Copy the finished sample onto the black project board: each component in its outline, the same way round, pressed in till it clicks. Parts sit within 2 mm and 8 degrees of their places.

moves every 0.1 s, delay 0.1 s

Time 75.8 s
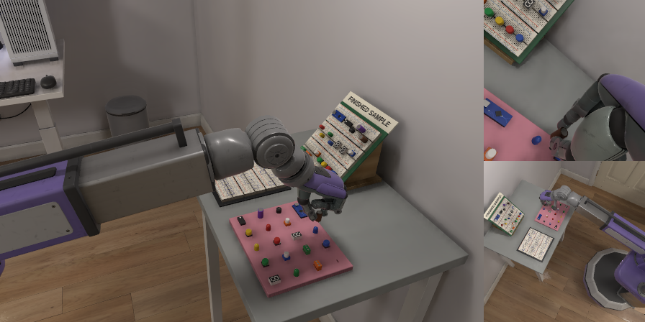C533 R538626396503600501593497535000t515538622i516563622m506534579r492530571l483531563e489579373

R475499552501500498500
R475499550501500498500
R476499549501500498500
R478499543501499498500
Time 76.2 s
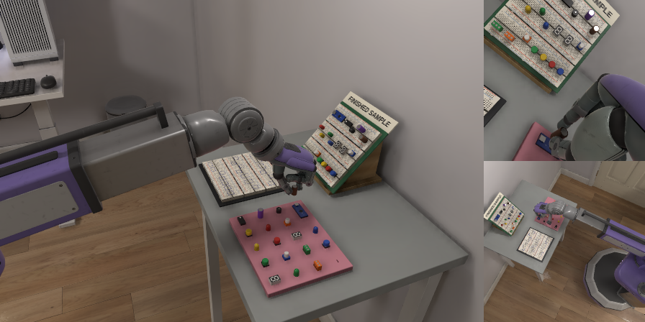C533 R528626417506600501593494535000t515538622i516563622m506534579r492530571l483531563e479580390

R481500538501499498500
R484501531
R487502526501500499500
R490504519
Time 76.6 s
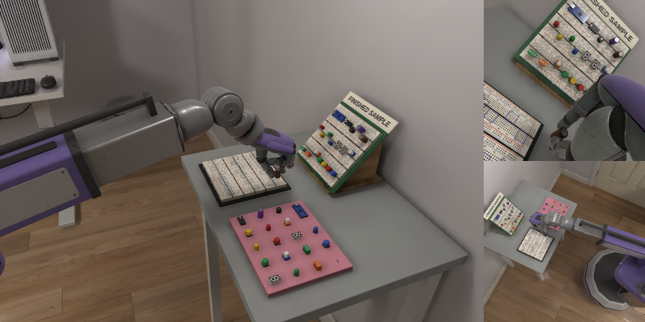C533 R521626432509600502593491536000t515538622i516563622m506534579r492530571l483531563e471581403

R493506514501500499500
R496510507
R497513503
R499511500
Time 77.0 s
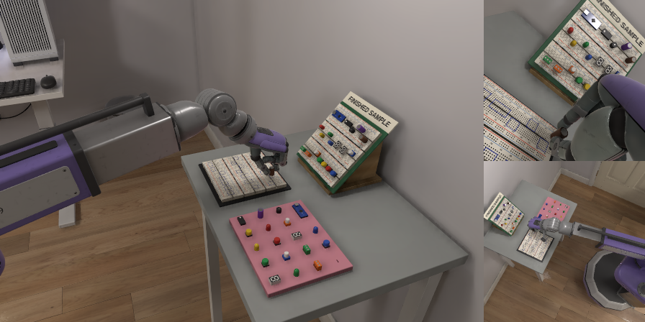C533 R518630437510600503593490535000t515538622i516563622m506534579r492530571l483531563e468584408

R499508499
hold
hold
R500499499
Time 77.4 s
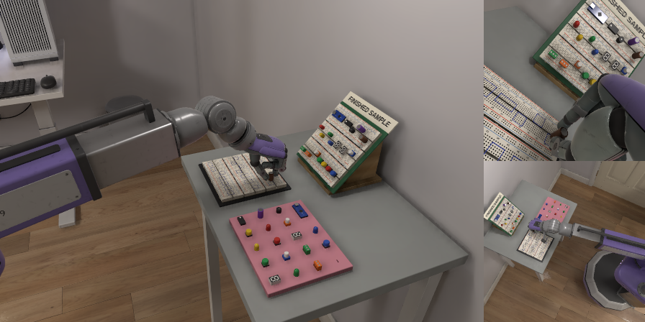C533 R518633437510600503593490535000t515538622i516563622m506534579r492530571l483531563e468588408

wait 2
R499500499500502500500
R499502499500503500500
R500503499500503500500
R500503499
